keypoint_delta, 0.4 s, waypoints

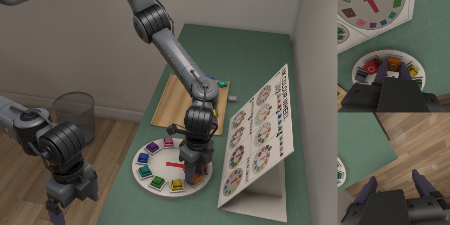R -197 684 515, 0 100 0, -53 0 -85, 94. L 92 799 737, 0 100 0, -72 0 -69, 31. Base. Camera 1641, 1 61 79, 100 -2 0

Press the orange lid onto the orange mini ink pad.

R500500500 L499496500509500507493500492 B500500500
